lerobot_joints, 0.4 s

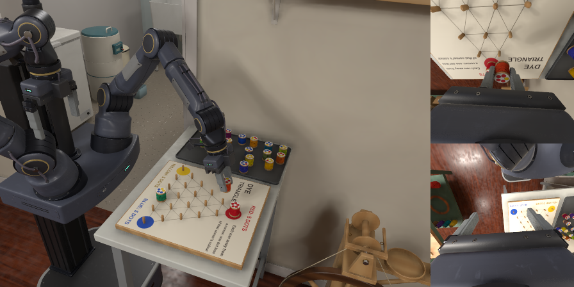R joints -40 -21 -5 101 -20 111 29, 220 -240 371, 0 0 -100, 0 100 0, 110. L joints -28 49 -5 78 -27 47 32, 585 6 101, 30 -3 -95, 12 99 0, 32. Torso joints 521. Base. Camera 813 -786 791, -27 79 -55, 94 34 4
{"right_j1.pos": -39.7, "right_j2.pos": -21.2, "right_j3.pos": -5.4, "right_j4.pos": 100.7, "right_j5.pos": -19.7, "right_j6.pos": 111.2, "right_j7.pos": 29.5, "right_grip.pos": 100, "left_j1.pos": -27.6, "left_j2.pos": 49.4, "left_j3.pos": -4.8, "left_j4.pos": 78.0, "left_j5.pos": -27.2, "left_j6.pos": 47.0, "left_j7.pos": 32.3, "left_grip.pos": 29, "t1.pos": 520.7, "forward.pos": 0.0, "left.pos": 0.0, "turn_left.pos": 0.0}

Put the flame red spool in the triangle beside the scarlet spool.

{"right_j1.pos": -39.7, "right_j2.pos": -21.2, "right_j3.pos": -5.4, "right_j4.pos": 100.7, "right_j5.pos": -19.7, "right_j6.pos": 111.1, "right_j7.pos": 29.4, "right_grip.pos": 100, "left_j1.pos": -28.5, "left_j2.pos": 51.0, "left_j3.pos": -5.3, "left_j4.pos": 78.8, "left_j5.pos": -27.5, "left_j6.pos": 45.1, "left_j7.pos": 34.0, "left_grip.pos": 22, "t1.pos": 520.8, "forward.pos": 0.0, "left.pos": 0.0, "turn_left.pos": 0.0}
